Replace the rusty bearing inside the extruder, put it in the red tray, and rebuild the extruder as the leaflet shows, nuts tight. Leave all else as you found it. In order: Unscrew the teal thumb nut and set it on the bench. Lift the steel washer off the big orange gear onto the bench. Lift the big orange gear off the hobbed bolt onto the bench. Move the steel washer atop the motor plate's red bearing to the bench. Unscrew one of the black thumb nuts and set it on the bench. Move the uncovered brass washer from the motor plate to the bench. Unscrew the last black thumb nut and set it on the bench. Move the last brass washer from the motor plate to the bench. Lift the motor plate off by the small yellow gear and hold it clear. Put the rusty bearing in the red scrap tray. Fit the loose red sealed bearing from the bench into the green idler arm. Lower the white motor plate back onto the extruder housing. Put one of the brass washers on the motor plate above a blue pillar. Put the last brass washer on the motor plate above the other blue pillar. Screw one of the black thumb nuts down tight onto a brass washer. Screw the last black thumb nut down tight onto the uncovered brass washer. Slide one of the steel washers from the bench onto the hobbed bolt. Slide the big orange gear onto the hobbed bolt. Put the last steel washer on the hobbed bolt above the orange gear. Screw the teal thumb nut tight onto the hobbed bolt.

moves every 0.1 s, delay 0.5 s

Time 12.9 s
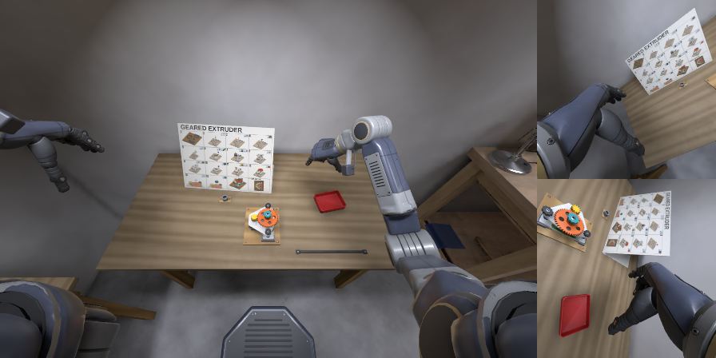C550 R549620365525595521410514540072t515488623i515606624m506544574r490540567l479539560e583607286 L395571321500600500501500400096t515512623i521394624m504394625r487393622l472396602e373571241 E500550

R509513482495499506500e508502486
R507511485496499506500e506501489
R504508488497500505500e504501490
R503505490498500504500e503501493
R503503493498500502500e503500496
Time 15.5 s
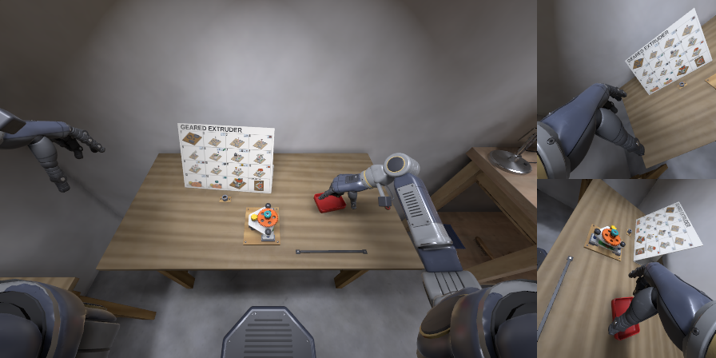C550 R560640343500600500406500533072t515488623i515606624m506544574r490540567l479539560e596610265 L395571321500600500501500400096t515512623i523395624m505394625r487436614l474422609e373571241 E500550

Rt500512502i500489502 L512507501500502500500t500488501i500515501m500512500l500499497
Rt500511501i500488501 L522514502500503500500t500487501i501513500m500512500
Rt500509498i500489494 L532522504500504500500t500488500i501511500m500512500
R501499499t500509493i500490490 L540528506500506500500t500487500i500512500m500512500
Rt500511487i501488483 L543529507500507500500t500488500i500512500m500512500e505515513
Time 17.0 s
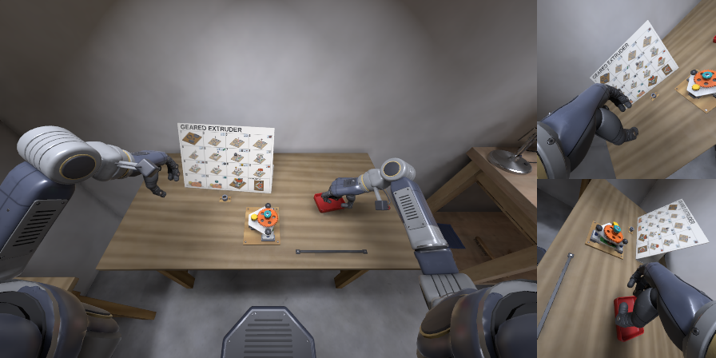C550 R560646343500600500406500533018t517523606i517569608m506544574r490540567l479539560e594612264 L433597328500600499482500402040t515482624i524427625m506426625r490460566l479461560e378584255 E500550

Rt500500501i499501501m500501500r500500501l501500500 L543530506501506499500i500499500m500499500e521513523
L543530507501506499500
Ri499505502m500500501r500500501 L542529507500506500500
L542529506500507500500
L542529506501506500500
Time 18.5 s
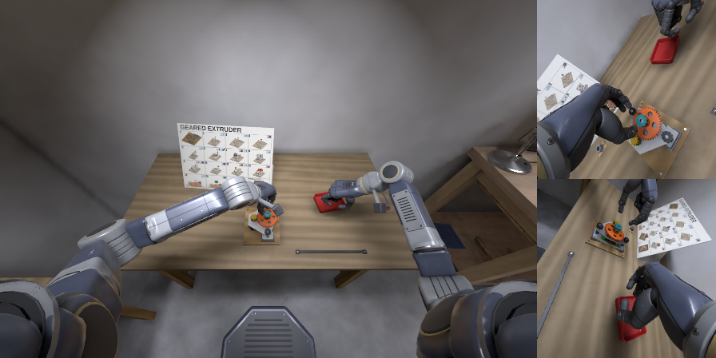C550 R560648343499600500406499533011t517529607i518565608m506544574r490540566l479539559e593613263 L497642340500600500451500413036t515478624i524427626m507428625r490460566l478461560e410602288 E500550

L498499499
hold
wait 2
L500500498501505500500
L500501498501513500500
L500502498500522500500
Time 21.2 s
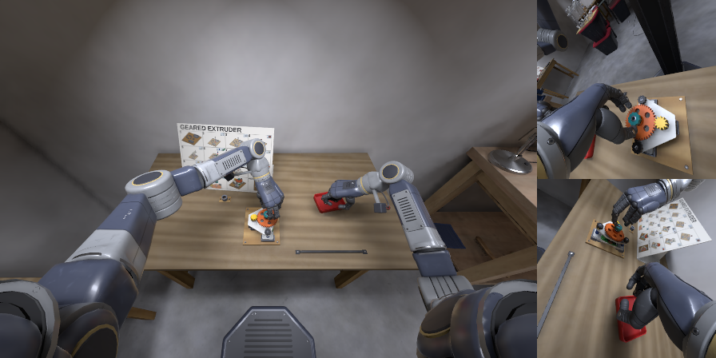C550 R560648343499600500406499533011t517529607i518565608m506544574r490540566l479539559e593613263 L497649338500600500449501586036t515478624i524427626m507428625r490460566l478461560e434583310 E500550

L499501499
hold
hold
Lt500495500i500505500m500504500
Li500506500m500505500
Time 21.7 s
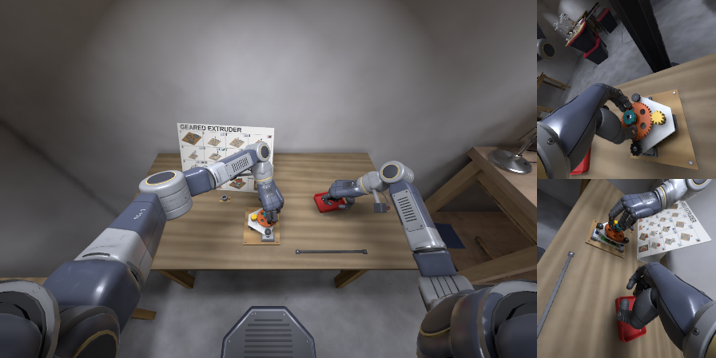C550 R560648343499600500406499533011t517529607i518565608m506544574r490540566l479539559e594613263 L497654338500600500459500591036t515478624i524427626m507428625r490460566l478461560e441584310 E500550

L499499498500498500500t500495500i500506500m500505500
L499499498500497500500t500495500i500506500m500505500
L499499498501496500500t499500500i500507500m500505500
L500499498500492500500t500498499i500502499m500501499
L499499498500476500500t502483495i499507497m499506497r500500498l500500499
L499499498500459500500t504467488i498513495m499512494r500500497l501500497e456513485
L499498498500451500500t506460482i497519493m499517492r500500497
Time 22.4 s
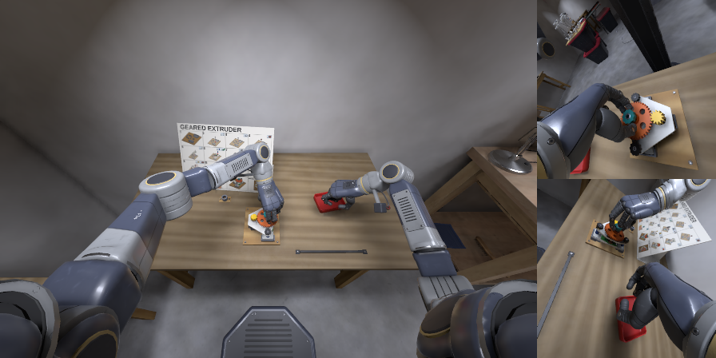C550 R560648343499600500406499533011t517529607i518565608m506544574r490540566l479539559e594613263 L497654338500600500458500591027t515474625i524433626m507432625r490460566l478461560e440584310 E500550

L500497498500449500500t508463484r500500497l501499497e455514475
L501497499501450499500t513464484i496518493m499519492r500500497
L501497501501451499500t518464484m499520491r500500497l500500498e467507477
L501497501500454500500t520464484m499521491r500500497l500500498e478510478
L500497501500457500500e488516478
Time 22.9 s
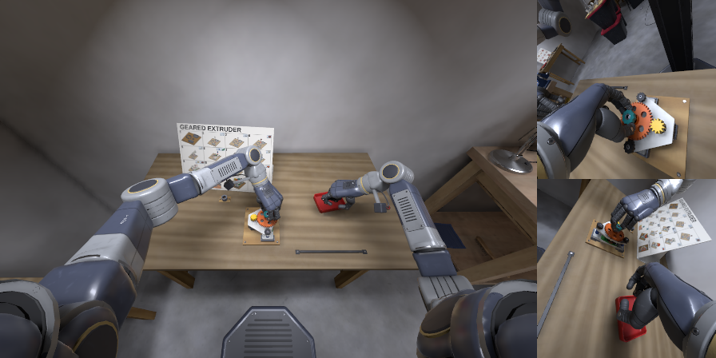C550 R560648343499600500406499533011t517529607i518565608m506544574r490540566l479539559e593613263 L497654338500600500428499569021t512471624i524436625m506435625r490460565l479461558e428588306 E500550

L500498499500459499500i496519492m499518491r500499497l500499498
L500498499500459499500
L500498499500459500500t505463482i496522492m499515493l500499498
L500498499500456500500t503463482r499499499
L500499499500451500500
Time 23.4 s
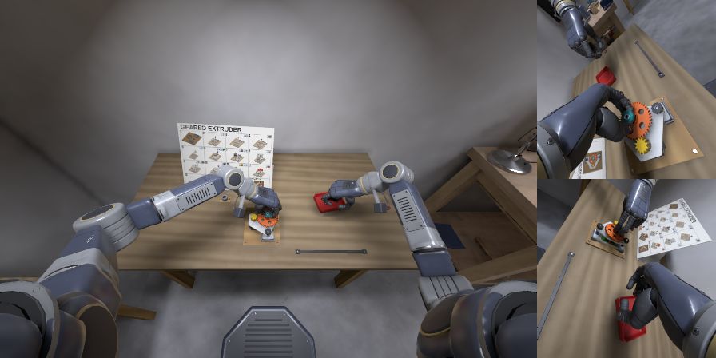C550 R560648343499600500406499533011t517529607i518565608m506544574r490540566l479539559e594613263 L497654338499600500401499485020t512471624i525437625m506435625r490460560l479460554e409595293 E500550

L500499498500449501500e539527492
L499499497500449501500t502464483i496523491r500499499l500499499
L499500498500449501500e544508511
L499500498500449501500
L499500498500449502500
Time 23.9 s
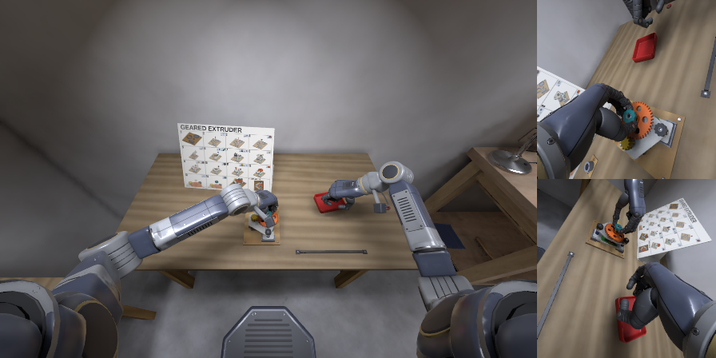C550 R560648343499600500406499533011t517529607i518565608m506544574r490540566l479539559e594613263 L497654339500600500441500419019t519470624i524435626m504438624r490459557l478459552e412608281 E500550

L499500498499451502500t501464483r500499500e546491520
L500500498499468501500
L499500498500488500500
L498500497500498500500t501470488i498520493m502512495r500499499
Lt500475491i498518494m502510496
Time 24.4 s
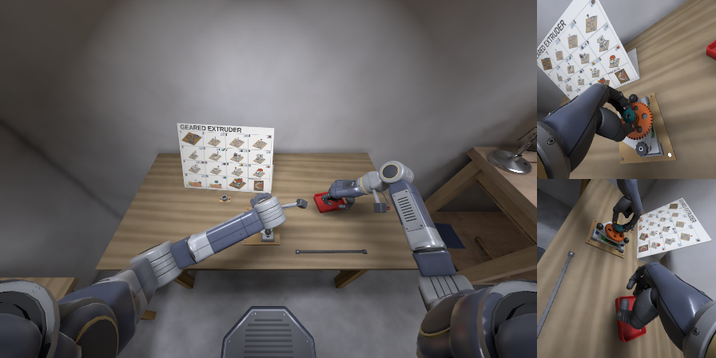C550 R560648343499600500406499533011t517529607i518565608m506544574r490540566l479539559e594613263 L497654339501600500533500406019t519470624i523435626m504437624r490458556l478458551e434617282 E500550

hold
hold
hold
L500500499
hold
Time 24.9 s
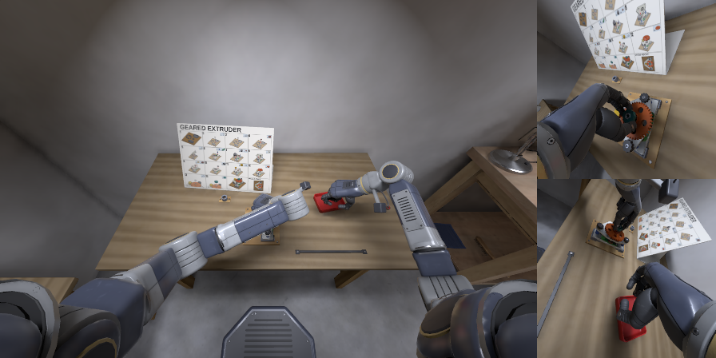C550 R560648343499600500406499533011t517529607i518565608m506544574r490540566l479539559e593613263 L497654338500600501573500432020t517470624i524435626m505436625r490457556l478458551e446614287 E500550

hold
L499500499500501500500t503478493i497513496m500509497
L499500499500502500500t501491498i499505499m500504499
L499500498500504500500t500501500i500499500m500499500
L499500498500509500500t500502500i500498500m500498500
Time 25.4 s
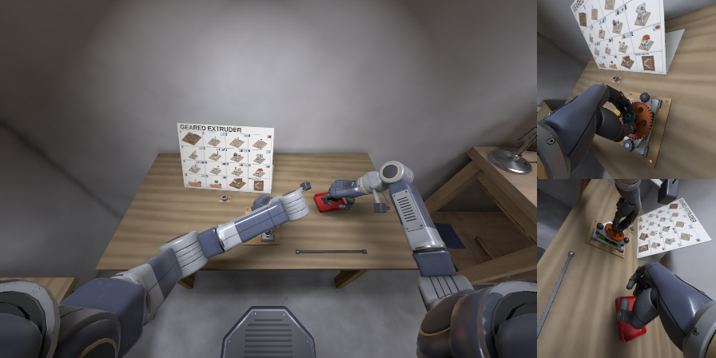C550 R560648343499600500406499533011t517529607i518565608m506544574r490540566l479539559e593613263 L497654338500600500573500432020t514471624i524436626m506436625r490456555l478458551e446614287 E500550

L499499499500525500500t500503500i500497500m500497500
L499498499500542500500t499503500i500496500m500496500e463505488
L498498499500548500500t500506500i500494500m500493500r500501502l500501501
L498498499500549500500t500504500m500495500r500502506l501502505e457500484
L499498500500550500500t501502500i499498499m500498500r500502504l500502504
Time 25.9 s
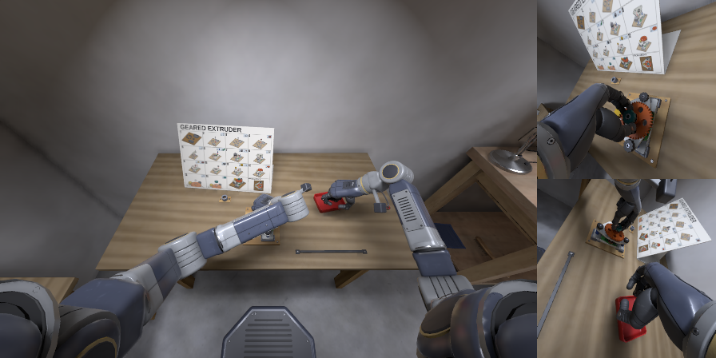C550 R560648343499600500406499533011t517529607i518565608m506544574r490540566l479539559e593613263 L497654338500600501569501428024t514473625i525434626m506435625r490456555l478458551e446615287 E500550

L500499501500550500500r500502506l501502505e459486497
L500499500500550500500r500501505l500500503
L499499499499549500500r500501505l500500503
L499499499499546499500r500500502l500500502
L499499500499543499500r500500501
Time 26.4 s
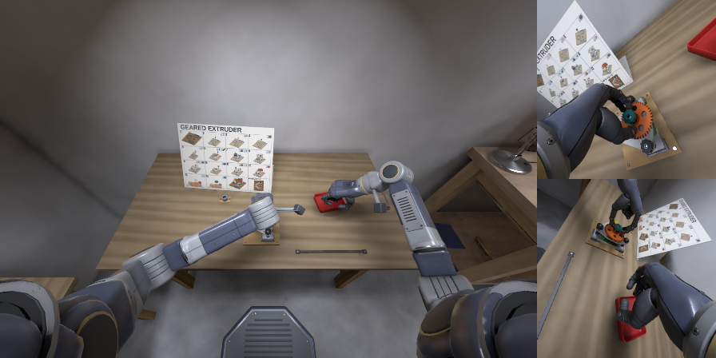C550 R560648343499600500406499533011t517529607i518565608m506544574r490540566l479539559e594613264 L497654338499600500496500400037t514479624i524428626m506427625r490458559l478459554e428617280 E500550

L499499500500541500500
L500498500500541500500l501500501
L501498500500542499500
L501499499500546499500
L500499498500549500500
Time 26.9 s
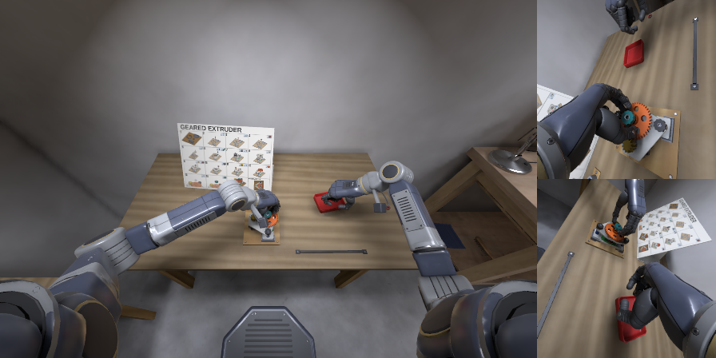C550 R560648343499600500406499533011t517529607i518565608m506544574r490540566l479539559e594613263 L498654338499600500418499443036t515479624i524428625m506428625r490460565l478460558e409604284 E500550

L500499498500550500500e540483530
L500499499500550500500
L499501500500550500500
L499502500500544499500
L499500499500525500500
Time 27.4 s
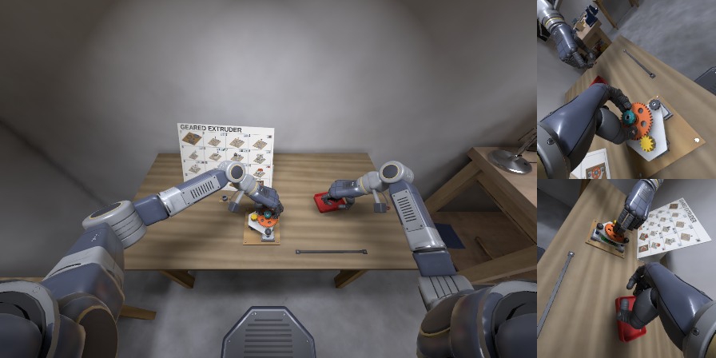C550 R560648343499600500406499533011t517529607i518565608m506544574r490540566l479539559e594613263 L497654338499600500402499521036t515479624i524428625m506428625r490460566l479461559e413594296 E500550

hold
hold
hold
hold
Lt500498500i500501500m500502500
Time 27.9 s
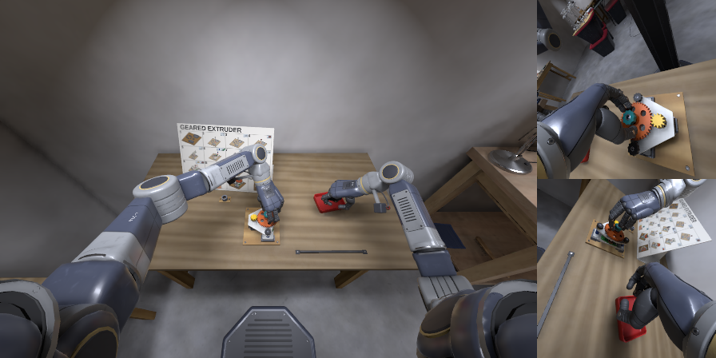C550 R560648343499600500406499533011t517529607i518565608m506544574r490540566l479539559e593613263 L497654338500600500453500588036t515479624i524428625m506428625r490460566l479461559e437586309 E500550

L500500499500499500500t500494500i500504500m500505500
L499500499500498500500m500505500
L499500499500497499500t500495500i500504500m500505500
L499499498500496499500t500501500i500504500m500505500e496498501
L499498498500492500500t500501500i500504500m500505500
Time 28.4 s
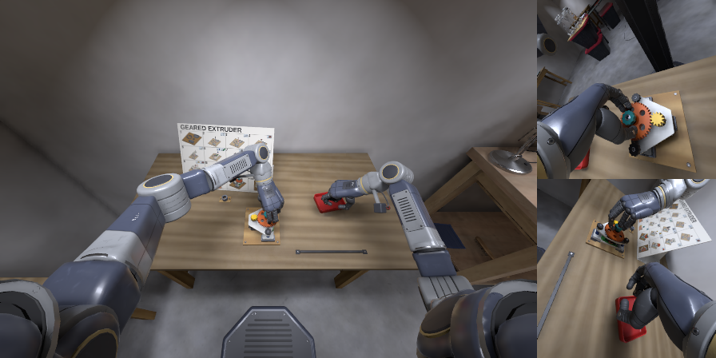C550 R560648343499600500406499533011t517529607i518565608m506544574r490540566l479539559e594613263 L497654338500600500455500589036t515479624i524428625m506428625r490460566l479461559e439585309 E500550

L499499498500476500500i500504501m500500499
L500499498500459500500i500504500
L499498499501452500500i500506500m500498500e453516477
L499498499501451500500t501494499i500502499m500503500
L500498499500451499500t501489498i499503499m500506499r500500497l500500498e463512475
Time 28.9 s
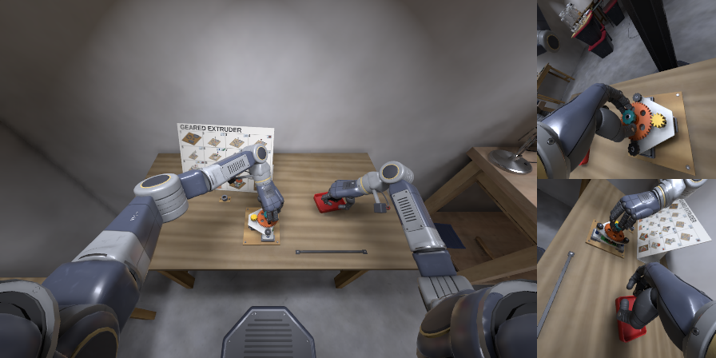C550 R560648343499600500406499533011t517529607i518565608m506544574r490540566l479539559e594613263 L497654338500600500450500586026t515475625i524434625m506435626r490460566l479461559e438585309 E500550

L501499500500452499500
L500499500500455500500t501492498i499503499m500506498r500500497l500500497e481516475
L500499501500457500500t500492498m500507498r500500497
L500499501500457499500t500491497i499504498m500508497l501500498e497520479
L499499501500457500500t501489497r500500497l501499498
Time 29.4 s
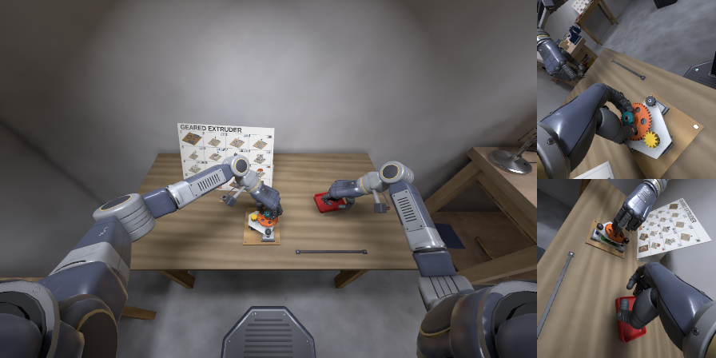C550 R560648343499600500406499533011t517529607i518565608m506544574r490540566l479539559e594613263 L498654338499600501403499525023t515474625i524438625m506434626r490460566l479461559e418592300 E500550

L498499501500456500500t501491498m500507497r500500497l500499498
L498499500501453500500t501490498l500500498
L498499499501451500500r499499498l500500498
L498500499501450501500l500499498e539521495
L498500498500449501500m499508497r500499498
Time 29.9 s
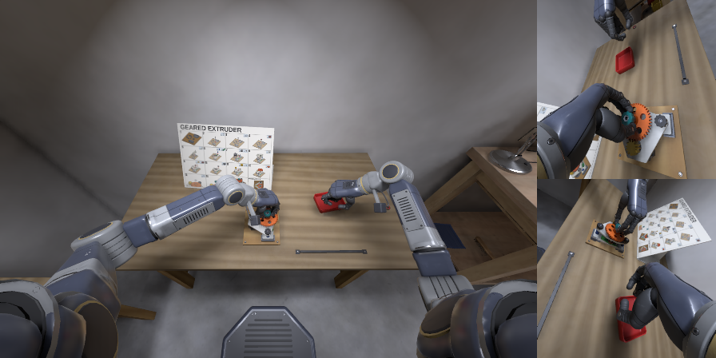C550 R560648343499600500406499533011t517529607i518565608m506544574r490540566l479539559e594613263 L498654338500600500417500444022t515473624i524439625m506435626r491460561l479460555e408601287 E500550

L498500498500450501500r500499499l500499499e542503514
L498500498500450500500t500491498r500499499l500499499
L498500499500450500500i500503500m500507498r500499499
L499501499500456501500t500493499i500502500m500506498r500498499e539490518
L499500498500476501500
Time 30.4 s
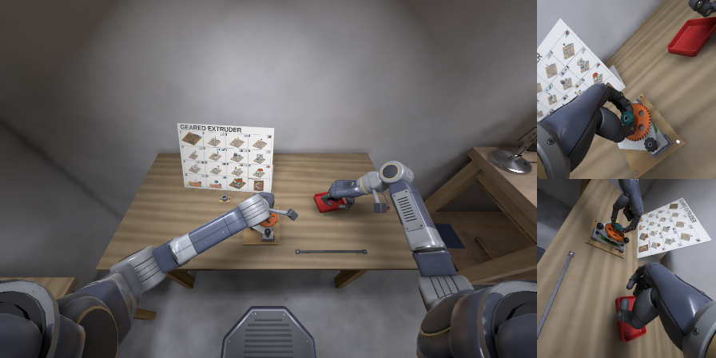C550 R560648343499600500406499533011t517529607i518565608m506544574r490540566l479539559e594613263 L497654339500600500493500400022t515473624i524438625m507435625r490459558l479459552e422616278 E500550

L499500497500493500500t500492498
Lt500491498i499503499m500507498
Lt500490497m500508497
Lt500493498i499502499m500505498
L499501499500502500500t500499500i500501500m500501500
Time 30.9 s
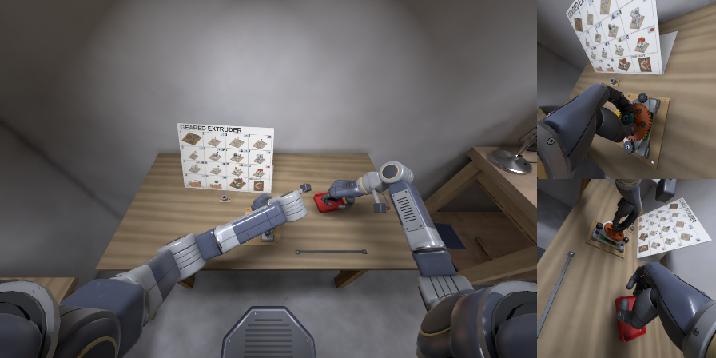C550 R560648343499600500406499533011t517529607i518565608m506544574r490540566l479539559e593613263 L497654339500600500571501430022t515473624i524438625m506435625r490457556l478458551e445615286 E500550

L499500499500503500500t500501500i500499500m500499500
L499500498500505500500t500502500i500497500m500498500
L499500498499513500500t500503500i500496500m500497500
L499498498499531499500t500505500i500493500m500495500r500501501l500500501
L499497499500547499500i500491500m500495500r500502504l500502503e458507484
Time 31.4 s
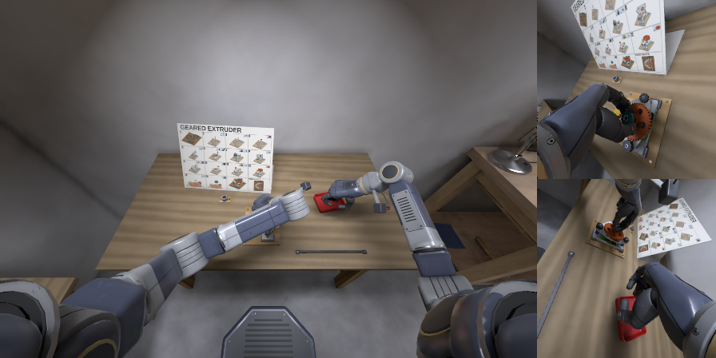C550 R560648343499600500406499533011t517529607i518565608m506544574r490540566l479539559e593613263 L497654338500600501573501432022t515473624i524438625m507434625r490457556l478458551e447615286 E500550

L498497500501552500500t500502500i500494500m500497500r500501503l501503504
L499498500500553500500i500498500r500501506l500501504e456499484
L500499500500554500500l500500503e456491492
L500499500500553499500l500500503
L500499500500551499500r500500502e463473512
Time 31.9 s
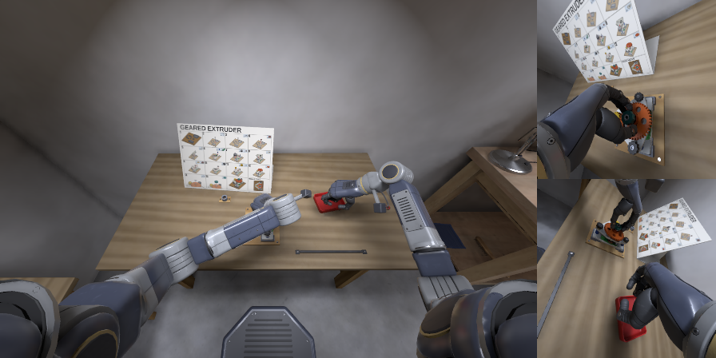C550 R560648343499600500406499533011t517529607i518565608m506544574r490540566l479539559e593613263 L497654338500600499545499411032t515478624i524431625m507429626r490457556l478458552e440616284 E500550

L499499499500549499500r500500502
L499499499500546500500l501500501
L499499500500543500500r500500502
L500499500500542499500r500501501l500500501
L501498499499542499500l500501501
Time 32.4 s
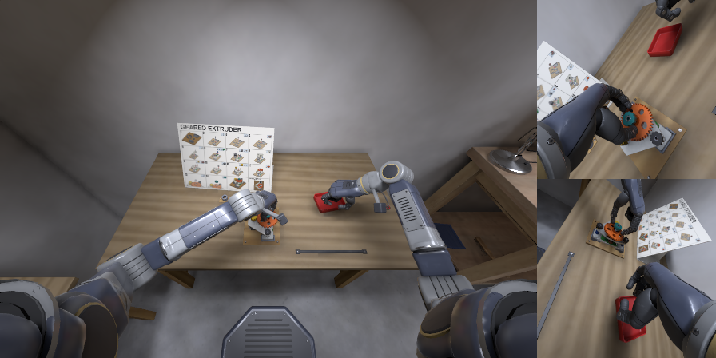C550 R560648343499600500406499533011t517529607i518565608m506544574r490540566l479539559e594613264 L498653338499600500448499414037t515479624i524428625m507427626r490459563l478460557e417614278 E500550

L500498499500544500500
L500499499500548500500
L500499499500551499500
L500499499500553499500e547481530
L500500498500554500500
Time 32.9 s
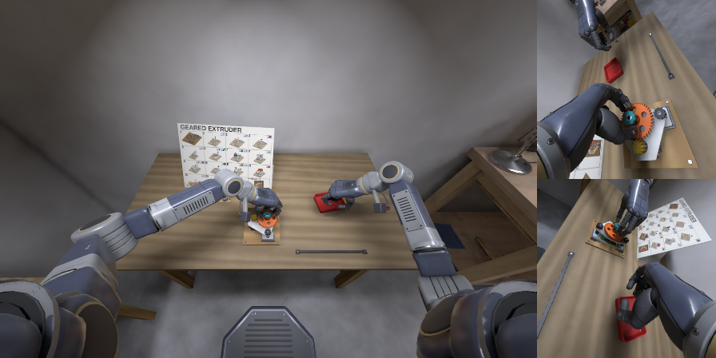C550 R560648343499600500406499533011t517529607i518565608m506544574r490540566l479539559e594613263 L497654338499600500402499482036t515479624i524428625m507427626r490460566l479460559e408598290 E500550

L499501499500554500500
L499502500500549500500
L499501500500530500500
L498500499501511500500
hold
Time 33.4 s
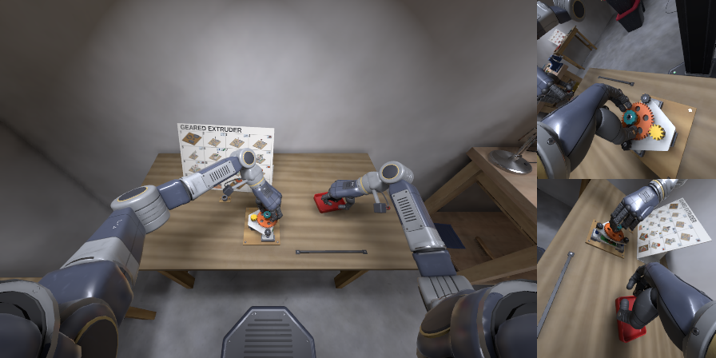C550 R560648343499600500406499533011t517529607i518565608m506544574r490540566l479539559e594613263 L497654338500600500428500569036t515479624i524428625m507427626r490460566l479461560e426590304 E500550

hold
hold
hold
L500499498500499500500t500495500i500504500m500506500
L499499498
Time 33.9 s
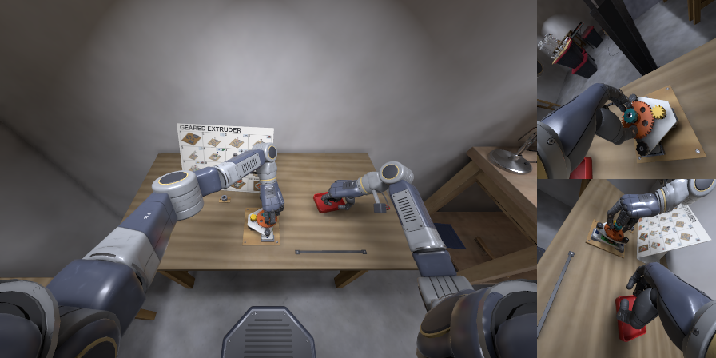C550 R560648343499600500406499533011t517529607i518565608m506544574r490540566l479539559e593613263 L497654338500600500478500598036t515479624i524428625m507427626r490460566l479461560e447584310 E500550

L498499498500498500500i500504500m500506500e500497502
L498499498500498500500t500496500i500504500m500506500
L499499499500496500500t500496500i500504500m500506500
L499499498500491500500t500501500i500505500m500501499
L499499498500474500500t500497499i499500500m500502499
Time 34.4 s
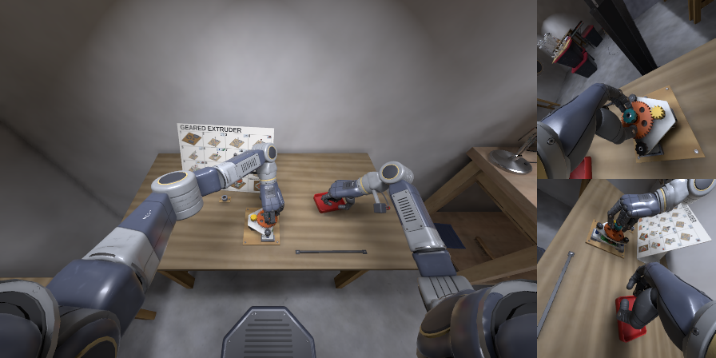C550 R560648343499600500406499533011t517529607i518565608m506544574r490540566l479539559e593613263 L497654338500600500477500597031t515476624i524430625m507431626r490460566l479461560e447584310 E500550

L499499498500457500500t501491498i499501499m499504498r500500499l500499499e452515488
L498499498500449500500t502487497i499502499m499506498r500500497l501500497
L498498498500447500500t502490498i499504499m500505498l501500497
L500498498500446500500t503490498i499505499r500500497l501499497e454517471
L501498498501447500500t503489498m500505498r500500497l501500497
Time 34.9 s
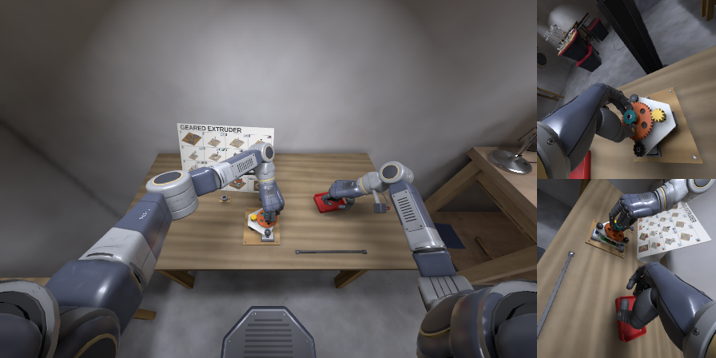C550 R560648343499600500406499533011t517529607i518565608m506544574r490540566l479539559e593613263 L497654338500600500465500594025t514476625i524435626m507436626r490460566l479461560e444584310 E500550

L501498498501451499500l500500498
L501498498500455499500t504489497r499500497l500500498e483519473
L501498499500457500500l500500498
L501498499501458500500r500499497l500499498
L500499499501457500500
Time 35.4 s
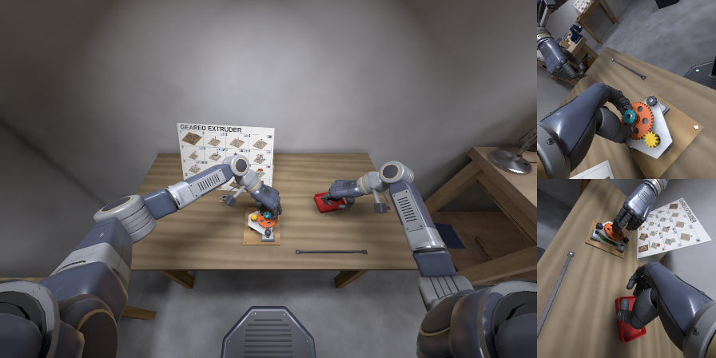C550 R560648343499600500406499533011t517529607i518565608m506544574r490540566l479539559e594613263 L497654338499600500403499523022t514473624i523434625m507437625r491460562l479460556e418593299 E500550

L500499499501454500500
L499499499501450500500r499499499l500499499
L499499498501448500500
L499499498500447501500e543519499
L500500498500446501500r500498499l500499499
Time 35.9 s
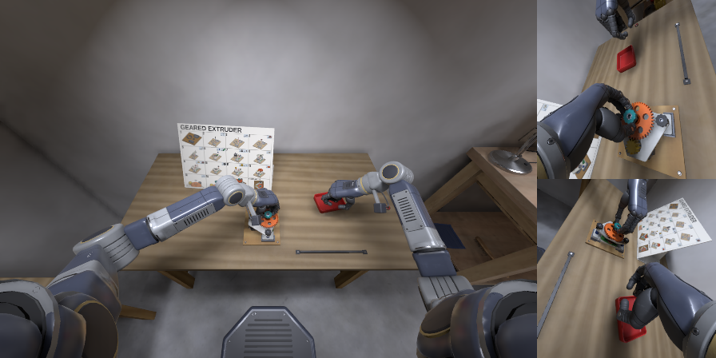C550 R560648343499600500406499533011t517529607i518565608m506544574r490540566l479539559e594613263 L497654338500600500418499442022t514472624i523434625m506437625r490460558l479460552e409603285 E500550

L500500498500446502500e546499520
L499500498500446502500
L499500499500449501500
L500500498500467501500
hold
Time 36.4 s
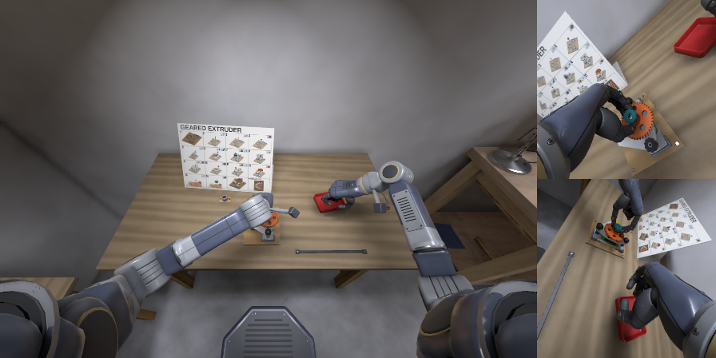C550 R560648343499600500406499533011t517529607i518565608m506544574r490540566l479539559e594613263 L497654338501600499501499400022t515472624i523434625m506437625r490459557l478459551e425617277 E500550

L499500498500498501500
Lt502493499i500504499m500503499
hold
Lt501495499i500503499m500502499
L499500499500501500500t500498500i499501500m500501500
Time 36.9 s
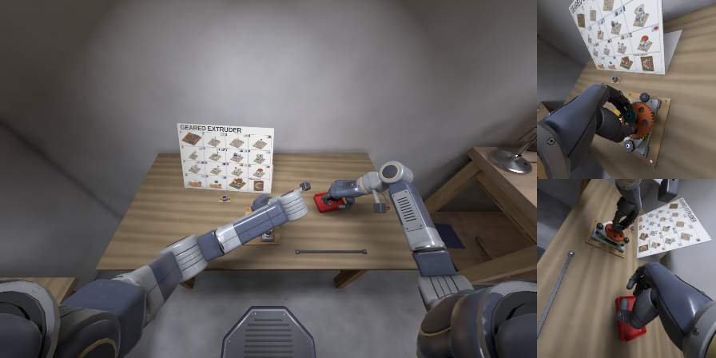C550 R560648343499600500406499533011t517529607i518565608m506544574r490540566l479539559e593613263 L497654338500600500572500431022t515472624i523434625m506437625r490457556l478458551e446616285 E500550

L499500499500502500500t500500499i499499500m500499500
L499500499500504500500t500502500i500498500m500498500e496499503
L499499498500508500500t500503500i500497500m500497500
L499498499500523500500t500504500i500496500m500496500
L499497499500540500500m500493500r500500503l500501501
L499497499500549500500i500498500r500501504l501502505e458505482
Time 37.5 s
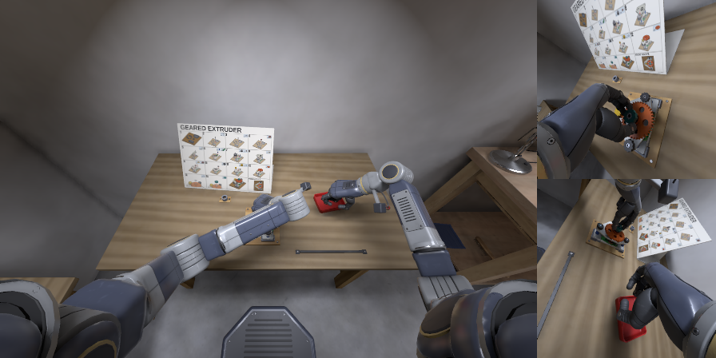C550 R560648343499600500406499533011t517529607i518565608m506544574r490540566l479539559e593613263 L497654338500600501572501431023t515473624i524434625m506437625r490457556l478458551e447616285 E500550

L499498499500551500500r500502507l500502504
L499499500500550500500r500501504l501502506e459497486
L499499500500550499500t500501500r500500503
L499499500500551500500r500500502l501500504e462480506
L500499500500551500500r500500502l500500502
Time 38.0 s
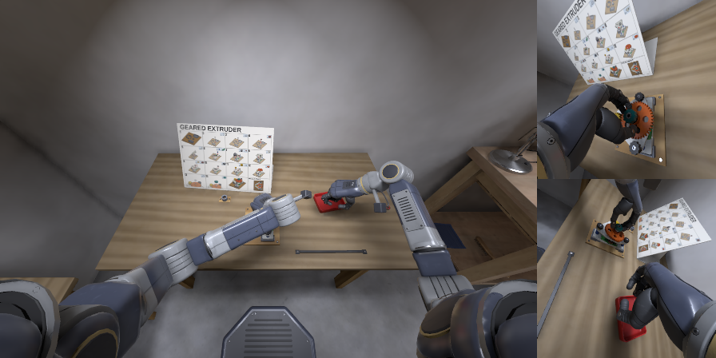C550 R560648343499600500406499533011t517529607i518565608m506544574r490540566l479539559e593613263 L497653338499600500543500410032t515477624i523429625m506431625r490457557l478458551e438617282 E500550

L499500499499548500500
L499499499499545499500r500501501
L500499500499543499500r500501501
L500499500500543500500
L500498500500545500500
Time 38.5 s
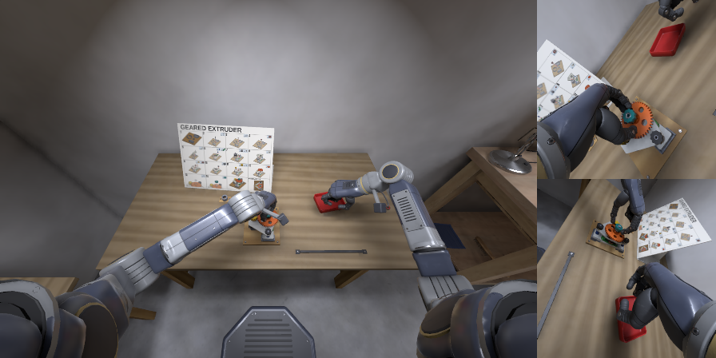C550 R560648343499600500406499533011t517529607i518565608m506544574r490540566l479539559e594613264 L497653338499600500450500413035t515478624i523428625m506428625r490459564l479461558e416614277 E500550

L500498499500548499500
L501499498500550499500
L500499498500551499500
L500499499500551500500e548478530
L499501500500551500500
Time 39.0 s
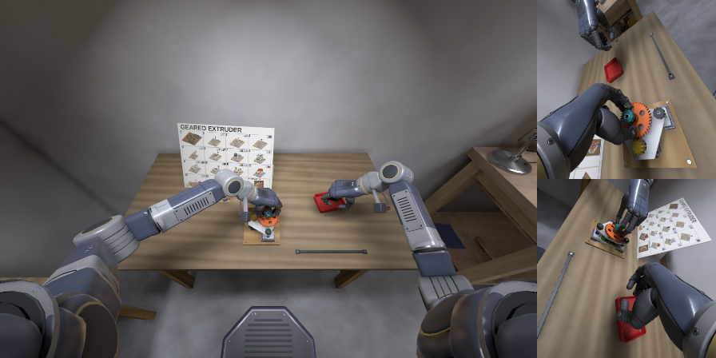C550 R560648343499600500406499533011t517529607i518565608m506544574r490540566l479539559e594613263 L497654338499600500402499482036t515479624i523428625m506428625r490460566l478461560e410598290 E500550

L499502500500543500500
L499501499500522500500
L498500499500506500500
hold
hold
